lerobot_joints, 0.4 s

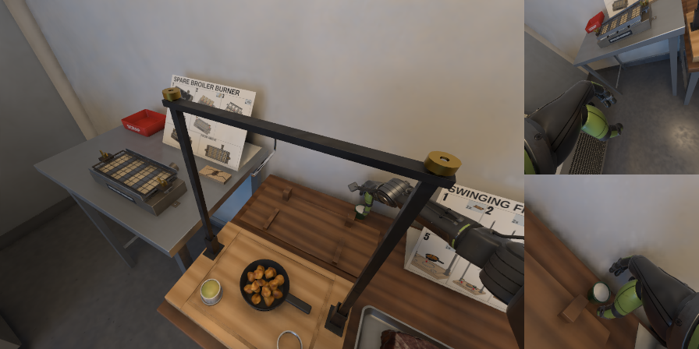R joints 59 41 -73 56 40 -38 49, 662 -382 821, 12 -3 -99, 96 -26 12, 76, tips 15 1 125, 24 92 125, 7 92 125, -10 40 66, -21 39 60. L joints 90 138 -89 113 104 -57 -23, 180 579 1024, -2 -1 -100, -100 -9 2, 42, tips 15 -18 124, 24 -75 125, 7 -76 125, -10 -40 66, -22 -39 60. Torso joints 458. Base. Head 0 41. Camera 105 1 1436, 76 0 -65, 0 -100 0
{"right_j1.pos": 58.9, "right_j2.pos": 41.1, "right_j3.pos": -73.4, "right_j4.pos": 55.9, "right_j5.pos": 40.4, "right_j6.pos": -37.8, "right_j7.pos": 48.8, "right_grip.pos": 79, "right_thumb_x.pos": 15.0, "right_thumb_y.pos": 1.2, "right_thumb_z.pos": 124.5, "right_index_x.pos": 23.8, "right_index_y.pos": 92.1, "right_index_z.pos": 125.5, "right_middle_x.pos": 6.5, "right_middle_y.pos": 92.5, "right_middle_z.pos": 125.4, "right_ring_x.pos": -9.7, "right_ring_y.pos": 40.2, "right_ring_z.pos": 65.9, "right_little_x.pos": -21.4, "right_little_y.pos": 39.4, "right_little_z.pos": 59.6, "left_j1.pos": 90.0, "left_j2.pos": 137.8, "left_j3.pos": -88.9, "left_j4.pos": 113.3, "left_j5.pos": 104.4, "left_j6.pos": -57.4, "left_j7.pos": -23.0, "left_grip.pos": 44, "left_thumb_x.pos": 15.2, "left_thumb_y.pos": -18.3, "left_thumb_z.pos": 124.4, "left_index_x.pos": 23.9, "left_index_y.pos": -75.2, "left_index_z.pos": 125.4, "left_middle_x.pos": 6.6, "left_middle_y.pos": -75.6, "left_middle_z.pos": 125.2, "left_ring_x.pos": -10.1, "left_ring_y.pos": -40.5, "left_ring_z.pos": 66.0, "left_little_x.pos": -21.6, "left_little_y.pos": -38.9, "left_little_z.pos": 59.7, "t1.pos": 457.8, "forward.pos": 0.0, "left.pos": 0.0, "turn_left.pos": 0.0, "pan.pos": -0.1, "tilt.pos": 40.6}

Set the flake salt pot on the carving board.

{"right_j1.pos": 57.2, "right_j2.pos": 37.2, "right_j3.pos": -73.3, "right_j4.pos": 48.2, "right_j5.pos": 40.5, "right_j6.pos": -32.9, "right_j7.pos": 47.0, "right_grip.pos": 79, "right_thumb_x.pos": 15.2, "right_thumb_y.pos": 1.7, "right_thumb_z.pos": 124.4, "right_index_x.pos": 23.7, "right_index_y.pos": 91.8, "right_index_z.pos": 125.2, "right_middle_x.pos": 6.5, "right_middle_y.pos": 91.8, "right_middle_z.pos": 125.5, "right_ring_x.pos": -9.7, "right_ring_y.pos": 40.2, "right_ring_z.pos": 65.4, "right_little_x.pos": -21.3, "right_little_y.pos": 39.5, "right_little_z.pos": 59.6, "left_j1.pos": 90.0, "left_j2.pos": 137.8, "left_j3.pos": -88.9, "left_j4.pos": 113.3, "left_j5.pos": 104.4, "left_j6.pos": -57.4, "left_j7.pos": -23.0, "left_grip.pos": 44, "left_thumb_x.pos": 15.0, "left_thumb_y.pos": -18.4, "left_thumb_z.pos": 124.4, "left_index_x.pos": 24.2, "left_index_y.pos": -74.9, "left_index_z.pos": 125.3, "left_middle_x.pos": 6.4, "left_middle_y.pos": -76.4, "left_middle_z.pos": 125.1, "left_ring_x.pos": -10.2, "left_ring_y.pos": -40.1, "left_ring_z.pos": 65.6, "left_little_x.pos": -21.0, "left_little_y.pos": -38.9, "left_little_z.pos": 59.1, "t1.pos": 457.8, "forward.pos": 0.0, "left.pos": 0.0, "turn_left.pos": 0.0, "pan.pos": -0.1, "tilt.pos": 40.6}
